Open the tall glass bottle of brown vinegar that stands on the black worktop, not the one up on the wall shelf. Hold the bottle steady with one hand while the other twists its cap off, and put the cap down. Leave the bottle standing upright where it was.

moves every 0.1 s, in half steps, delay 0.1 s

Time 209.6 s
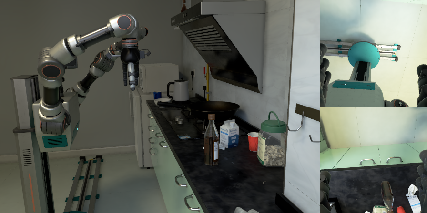C511 R472535542500600500484500599126t500425645i523574647m500574647r477574647e396511534 L464537642500600500516500401126t500576645i523426647m500426647r477426647e414519695

hold
B500497502
B500489505
B500477511
B500465516
B499455521
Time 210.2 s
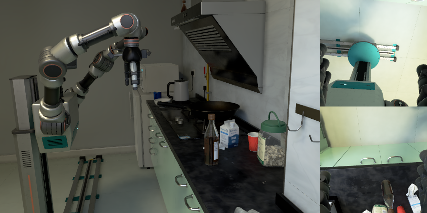C511 R475535540500600500482500598126t500425645i523574647m500574647r477574647e399511530 L465536640500600499518499402126t500576645i523426647m500426647r477426647e414519692

B498448524
B498442528
B496438530
B494435531
B493435531
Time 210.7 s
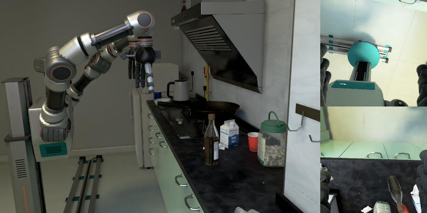C511 R490535522500600500472500596126t500425645i523574647m500574647r477574647e414511507 L470537621500600500528500404126t500576645i523426647m500426647r477426647e413519669

B492437530
B491442528
B490449525
B491456521
B492465517
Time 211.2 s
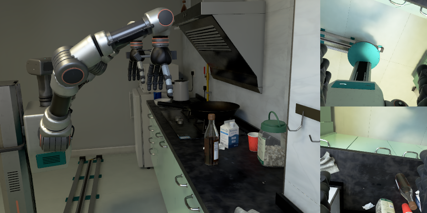C511 R504535505500600500462500593126t500425645i523574647m500574647r477574647e431511482 L473537601500600500538500408126t500576645i523426647m500426647r477426647e412519643

B494476512
B497487507
hold
hold
hold
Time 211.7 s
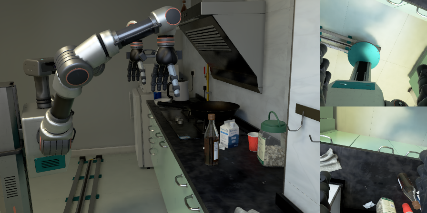C511 R507535501500600500459500591126t500425645i523574647m500574647r477574647e437511473 L474537596500600500541500409126t500576645i523426647m500426647r477426647e411519633

hold
hold
hold
hold
hold
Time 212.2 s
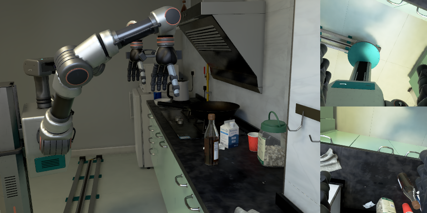C511 R507535501500600500459500591126t500425645i523574647m500574647r477574647e436511473 L474537596500600500541500409126t500576645i523426647m500426647r477426647e411519634

R500498500 L500498500
R500490500e500488500 L500488500e500488500
R500476500e500474500 L500476500e500474500
R500462500e500464500 L500462500e500464500
R500452500e502458504 L500452500e501462493
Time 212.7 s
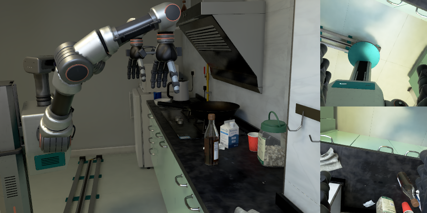C511 R507531501500600500459500591126t500425645i523574647m500574647r477574647e436509474 L474533596500600500541500409126t500576645i523426647m500426647r477426647e411517633

R500450500e502456504 L500450500e500458489
R500452500e502458504 L499454498e496456491
R500456500e501458502 L499458498e498458494
R500460500e500460500 L500460500e499460498
R500464500e498460496 L501464502e502462504
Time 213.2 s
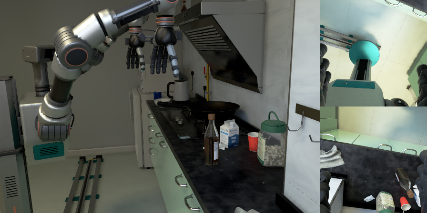C511 R507518501500600500459500591126t500425645i523574647m500574647r477574647e437497475 L474520596500600500541500409126t500576645i523426647m500426647r477426647e411505631

R500464500e498460496 L501464502e502462506
R500460500e500460500 L500460500e500460500
R500460500e500460500 L500460500e499460498
R500462500e499460498 L499462498e501462502
R500462500e499460498 L500462500e501460502
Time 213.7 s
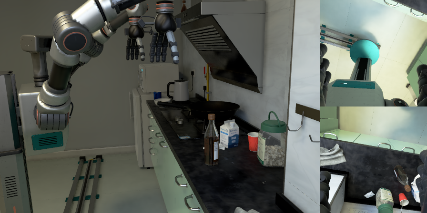C511 R507508501500600500459500591126t500425645i523574647m500574647r477574647e437486474 L474509596500600500541500409126t500576645i523426647m500426647r477426647e411495632

R500462500e499460498 L502462499e501460502
R500470500e498462494 L500468500e500460511
R500482500e497474493 L500482500e499470513
hold
hold
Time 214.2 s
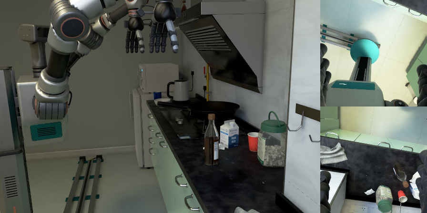C511 R507500501500600500459500591126t500425645i523574647m500574647r477574647e436476473 L474502596500600500541500409126t500576645i523426647m500426647r477426647e411484634

hold
hold
hold
R499500498
R498504490500502500500
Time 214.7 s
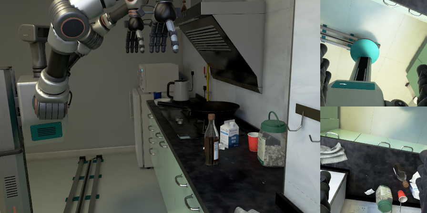C511 R507500501500600500459500591126t500425645i523574647m500574647r477574647e437476473 L474502596500600500541500409126t500576645i523426647m500426647r477426647e411484634

R494510474503508501500
R489520459507514501500
R485530443510518502500e486534441
R480544432510520504500e484548426
R481558428513524505500e481560419
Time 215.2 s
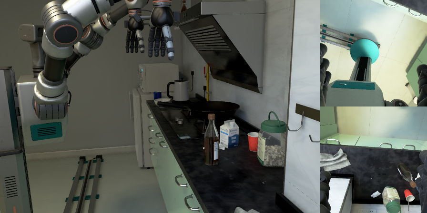C511 R505506491499600505470495595126t500425645i523574647m500574647r477574647e434481465 L474502596500600500541500409126t500576645i523426647m500426647r477426647e411484634

R480570432513524505500e482574416
R479584444516524506500e486590415
R481594460516522508500e493604421
R485600480516520508500e504614431
R492604501516518506500e515624444
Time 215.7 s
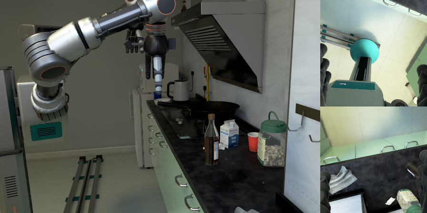C511 R499531477497597522494478597126t500425645i523574647m500574647r477574647e430510438 L474502596500600500541500409126t500576645i523426647m500426647r477426647e411484634

R500608520511518506500e526628459
R508606536507520506500e540630477
R516598554506520504500e550624494
R521584571504518500500e557612511
R523566586503514497500e562600524
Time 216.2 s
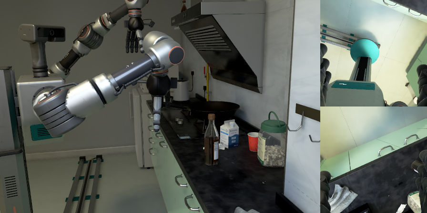C511 R501556486498595530511470595126t500425645i523574647m500574647r477574647e438538433 L474502596500600500541500409126t500576645i523426647m500426647r477426647e411484634

R521548595503512492500e565584536 Le500500500
R519530596502510490500e564564543
R515516591504506490500e558552545
R510508580504504490500e548538541
R506502567502504490500e539526536
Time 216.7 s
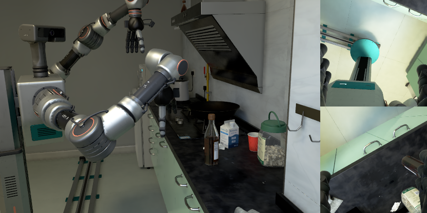C511 R506566511508594532518467593126t500425645i523574647m500574647r477574647e455559443 L474502596500600500541500409126t500576645i523426647m500426647r477426647e411484634

R505498548503504492500e529516529
R503498529
R500500511
R499500503502500499500
hold
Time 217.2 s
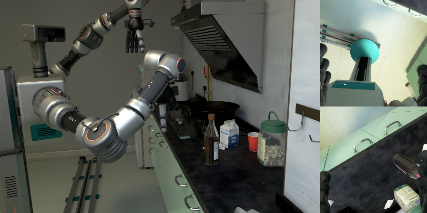C511 R507566521513593533518465592126t500425645i523574647m500574647r477574647e462564449 L474502596500600500541500409126t500576645i523426647m500426647r477426647e411484634

hold
R508498508498502501500t500501500i500499500m500499500r500499500 L509516501498504494500t500498500i500502500m500502500r500502500
R518498516497506503500t500507500i500493500m500493500r500493500e525496524 L521536498495508489500t500493500i500507500m500507500r500507500
R529496529496508506500t500512500i500488500m500488500r500488500e533492532 L532558498492512482500t500488500i500512500m500512500r500512500
R535494537494510507500t500511500i500489500m500489500r500489500e542486543 L539574494489516474500t500489500i500511500m500511500r500511500
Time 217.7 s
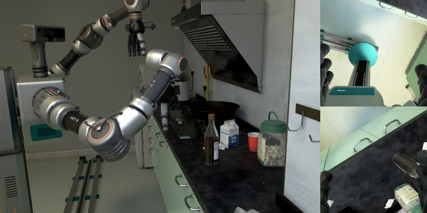C511 R510565523512594532522466592122t500429646i523569647m500569647r477569647e464564452 L477507595506600498537496407122t500571645i523431647m500431647r477431647e411484637

R541492546493512505500t500509499i500490499m500490499r500490499e544478547 L545588494489520470500t500491500i500510500m500510500r500510500
R544492549492514506500t500507499i500489499m500489499r500489499e542472549 L551596492488522466500t500493500i500504500m500504500r500504500
R546492548492516508500t500506500i500489500m500489500r500489500e541464552 L553598491489524463500i500504500m500504500r500504500
R547494550492516508500t500506500i500488500m500488500r500488500e536464550 L553600491491524463500t500498501i500504500m500504500r500504500
R549494549493516505500t500507500i500487500m500487500r500487500e534458551 L553602491493522462500t500503500i500501500m500501500r500501500
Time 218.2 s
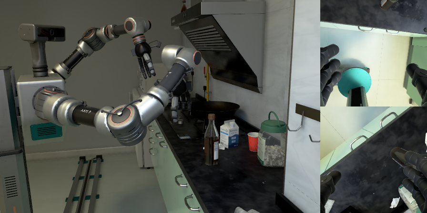C511 R523563537508597523537476590089t500442645i523549647m500549647r477549647e478555468 L492534593536592484512479403098t500559646i523444647m500444647r477444647e411488659

R546494548493516505500t500509500i500488500m500488500r500488500e531456552 L552602489493520462500t500498499i500501500m500501500r500501500
R546496548493516505500t500510500i500495500m500495500r500495500e527458554 L552602489494520461500t500489500i500505500m500505500r500505500
R547496550493514505500t500510499i500496500m500496500r500496500e522454553 L553602491496518460500t500498499i500500499m500500499r500500499
R547498550491514504500t500510499e520452559 L554604490498518460500i500499500m500499500r500499500
R545498546491516504500t500501500i500499500m500499500r500499500e517452560 L553600491499518461500t500503499
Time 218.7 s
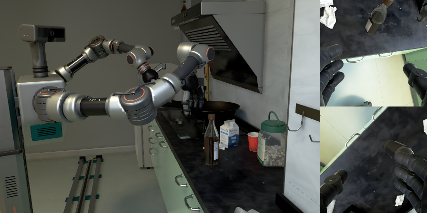C511 R534562549505599516549484586068t500453645i523539647m500539647r477539647e484545480 L506559590559576474488476404091t500555646i523446647m500446647r477446647e416497666

R540500539494514502500t500507500i500494500m500494500r500494500e514464555 L544588492499514466500
R534500534496510502500t500502500i500499500m500499500r500499500e513484551 L537574491500510470500
R528502530496510502500t500505500e512488554 L531566491502508473500e521506448
R528504530494510502500t500506500i500499500m500499500r500499500 L530568489503508475500e534556492
R532502534494510502500t500503500i500501500m500501500r500501500 L536568492502508473500e546610537
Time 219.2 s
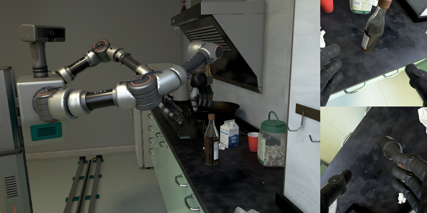C511 R544562558503600509560491580059t500459645i523536647m500536647r477536647e489536496 L517580587575557466471482406095t500557645i523444647m500444647r477444647e422502658

R533504538494510500500 L541568494501506471500e544636549
R536506539492512501500 L543572493502506469500
R537504536493512503500 L542578487503506466500
R530504531494510502500 L535570485502504469500e516660522
R523506525496508500500 L527552487501504476500e493682531
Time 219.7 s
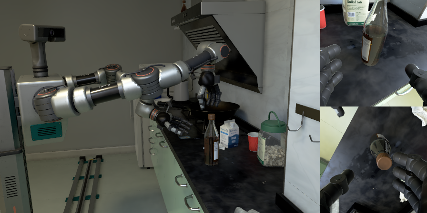C511 R553563568500600503568498574057t500461645i523537647m500537647r477537647e490531517 L527600584584537460460493409095t500557645i523444647m500444647r477444647e432536666

R517504519497506499500 L520540491500502480500e473702529
R513502514497504499500 L516532502500500485500e466674512
R508500508 L511520506501498491500e471614499
L506510504e483556496
Le493522499
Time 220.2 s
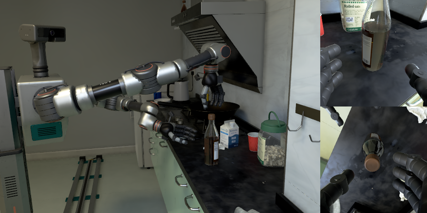C511 R557564572500600500571500571057t500461645i523537647m500537647r477537647e488529530 L532608583588527460458500409095t500557645i523444647m500444647r477444647e427578669

L500502500
R501500502
hold
hold
R497512499t500504500i500496500m500496500r500496500 L519506488t500493500i500504500m500504500r500504500
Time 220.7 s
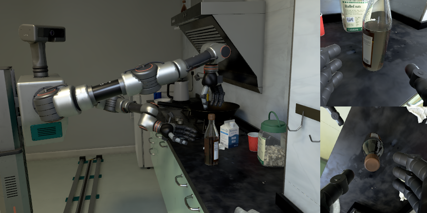C511 R557564572500600500571500571057t500461645i523537647m500537647r477537647e488529530 L532608583588526460459500409095t500557645i523444647m500444647r477444647e427579670

R494526500t500505500i500495500m500495500r500495500 L540514477
R496534500t500505500i500495500m500495500r500495500 L556516468501500497500i500504500m500504500r500504500e522500434
R497536499t500505500i500495500m500495500r500495500 L563516465t500498500i500505500m500505500r500505500e521504420
R496532500t500505500i500495500m500495500r500495500 L561510465500500500500e523492415
R497524499t500505500i500495500m500495500r500495500 L556504472t500499500i500505500m500505500r500505500e522478417
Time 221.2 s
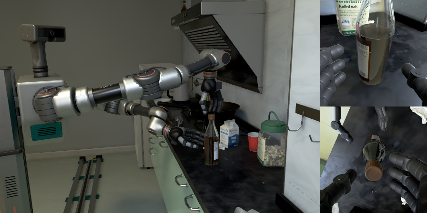C511 R555572572500600500571500571045t500467645i523530647m500530647r477530647e490534524 L546612575588526460458500409083t500551645i523451647m500451647r477451647e433578651

R500518500t500505500i500495500m500495500r500495500 L545500479t500498500i500505500m500505500r500505500e517472428
R500512500t500505500i500495500m500495500r500495500 L534498483t500497500i500505500m500505500r500505500
R500506500t500505500i500495500m500495500r500495500 L524498490t500496500i500505500m500505500r500505500
Rt500505500i500495500m500495500r500495500 L515498494t500496500i500505500m500505500r500505500
Rt500505500i500495500m500495500r500495500 L507498497t500496500i500505500m500505500r500505500
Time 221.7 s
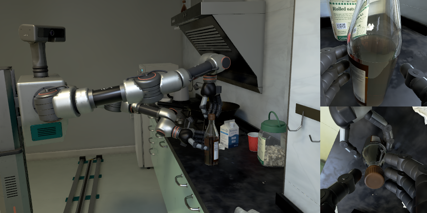C511 R555575572500600500571500571031t500474645i523523647m500523647r477523647e491536523 L555612571588526460458500409073t500548645i523458647m500458647r477458647e436570636

Rt500505500i500495500m500495500r500495500 Lt500496500i500505500m500505500r500505500
Rt500505500i500495500m500495500r500495500 Lt500496500i500505500m500499500r500505500
Rt500502500i500495500m500501500r500495500 L500500500t500495500i500505500m500499500r500505500
Rt500500499i500495500r500495500 Lt500495500i500499500r500500499
Ri500495500r500500499 Lt500495500i500499500r500499500
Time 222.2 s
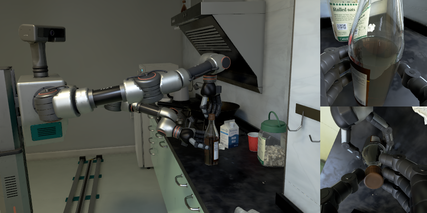C511 R555575572500600500571500571025t500478645i523516647m500521647r477518647e491536523 L555611571588526460458500409067t500543645i523462647m500459647r477462647e437569635

Ri500495500 Lt500495500
Ri500495500r500501500 Lt500495500
Rt500499500i500495500 Lt500495500i500504500m500503500r500504500
Ri500495500 Lt500483497i500511499m500510499r500511499
Ri500495500m500499500 Lt500471492i500518497m500517498r500517497
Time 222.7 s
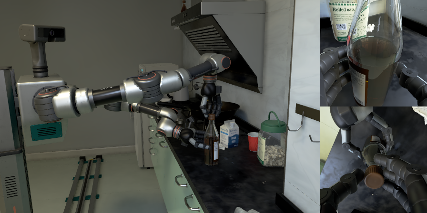C511 R555575572500600500571500571027t500477644i523509647m500522647r477519647e491536523 L555611571588526460458500409062t500539645i523460647m500459647r477460647e437569635

Rt500505499i500498499m500496499r500496499 Lt500468490i500518496m500518497r500518496
Rt500517494i500493496m500490497r500490496 Lt500467489i500520496m500519497r500520496
Rt500527488i500488493m500485495r500484494 Lt500467490
Rt500528487i500488494m500483494r500484494
Rt500527487m500482494r500483494
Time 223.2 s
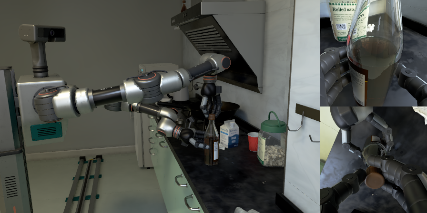C511 R555576572500600500571500571021t500481644i523498642m500520646r477517646e491536523 L555611571588526460458500409059t500537644i523462647m500461647r477462646e437569635

Rm500481493r500482493
R500500500498502501500r500481493
hold
hold
hold
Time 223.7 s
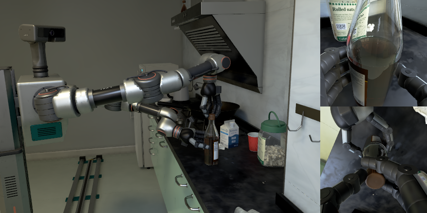C511 R555575572500600500571500571021t500482643i523493640m500520647r477517647e491536524 L555611571588526460458500409059t500537644i523462647m500461647r477462646e437569635

R500500500500486500500
R499500498500472500500
R499498498500462500500
R498498496500456500500
R497498497500444500500
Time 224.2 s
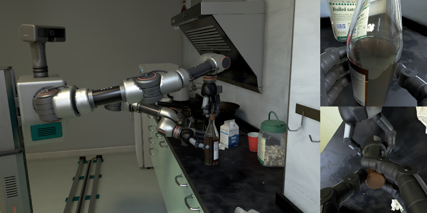C511 R555576571500600500554500584020t500483643i523493640m500520647r477517647e491536523 L555611571588526460459500409059t500537644i523462647m500461646r477462646e437569635

R497498497500432500500
R498498494498418501500
R500498494498408501500
R500498494499400503500
R501498493498392501500
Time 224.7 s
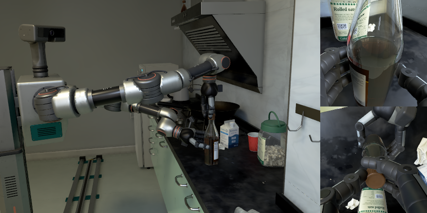C511 R555575570501600500485500599020t500483643i523493640m500520647r477517647e491537520 L556611571588526460459500409059t500538645i523462646m500461646r477463646e437569635

R504498494500390500500
R506498493500390500500
R507498495498390501500
R507498497497390499500
R506498500499390498500
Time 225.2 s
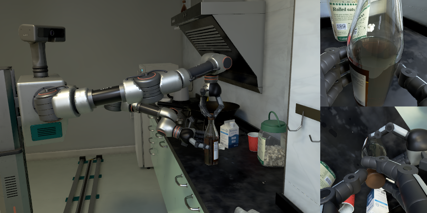C511 R556575568500600500408500538020t500483643i523493640m500520647r477517647e491536521 L555611571588526460459500409059t500538645i523463646m500461646r477463646e437569635

R506498500499390498500
R507498501499390498500
R508498503500390500500
R507498506500390500500
R507498506499390498500
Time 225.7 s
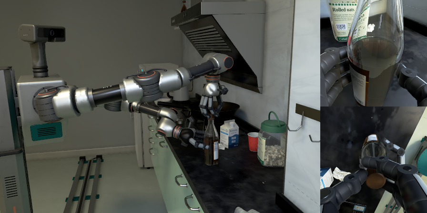C511 R558575568499600501420500440020t500483643i523493640m500520647r477517647e490535524 L555611571588526460458500409059t500538645i523463646m500461646r477462646e437569635

R505498507499390498500
R503496507501390497500
R502496510502390499500
R499496509500392500500
R498494510500392500500
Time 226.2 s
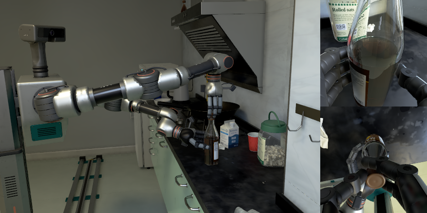C511 R559575571499600500521500402020t500483643i523493640m500520647r477517647e489534530 L555611571588526460458500409059t500538645i523463646m500461646r477462646e437569635

R497492508502390499500
R494492507502390499500
R493492503502390499500
R491490504502390499500t500524488m500480492r500480491
R492494501500394500500
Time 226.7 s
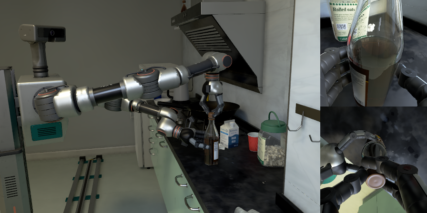C511 R558574572500600500591500459020t500483643i523493640m500520647r477517647e490533529 L555611571588526460459500409059t500538645i523463646m500461646r477462646e437569635

R495500498500414500500
R496500500501438502500
R497500499501466502500
hold
hold
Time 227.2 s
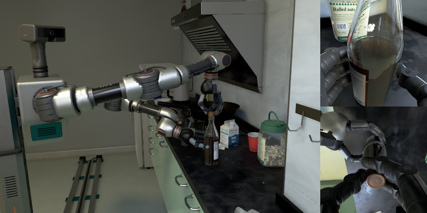C511 R557573573500600500598500517020t500483643i523493640m500520647r477517647e490533527 L555611571588526460459500409059t500538645i523463646m500461646r477462646e437569635

R499486498
R500470496
R499466477
R496474450
R495486420
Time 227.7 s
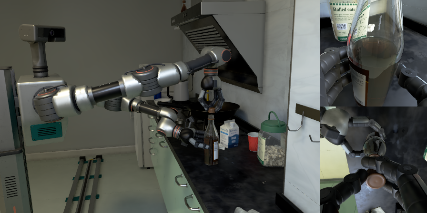C511 R556568569500600500599500517020t500483643i523493640m500520647r477517647e489531526 L555611571588526460458500409059t500538645i523463646m500461646r477462646e437569635

R494498398500500500500
R492508384
R492520382
R494546392
R494576409
